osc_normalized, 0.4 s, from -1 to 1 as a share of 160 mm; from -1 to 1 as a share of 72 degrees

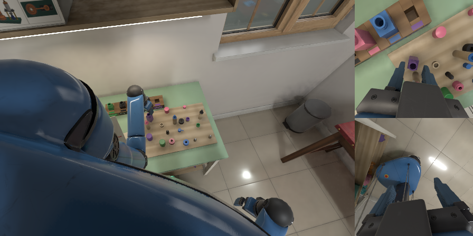R 230 -235 131, 0 0 -100, -8 -100 0, 94. L 439 445 115, 20 1 -98, 5 -100 0, 42. Base. Head 30 59. Camera 88 34 891, 44 26 -86, 50 -87 0

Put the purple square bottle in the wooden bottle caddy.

[0.000, 0.000, 0.000, 0.000, 0.000, 0.000, -1.00, -0.009, -0.005, -0.169, -0.006, -0.003, -0.021, 0.10, 0.000, 0.000, 0.000, 0.000, 0.000]
